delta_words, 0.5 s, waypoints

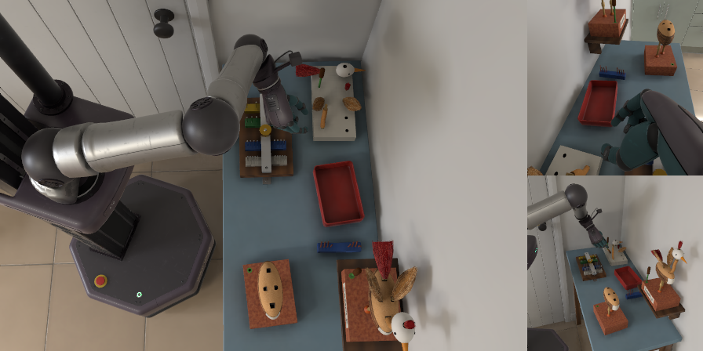R 101 1192 538, 61 79 9, -4 14 -99, 17, tips 15 24 124, 16 69 125, 6 44 74, -10 40 67, -22 39 60. Base. Camera 2178, 0 95 31, 100 0 0

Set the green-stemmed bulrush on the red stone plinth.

R right 42 down 28 away 166 tipnear 5 ccw 31 tipright 11 close 1t500500500i500500500m500500500r500500500l500500500
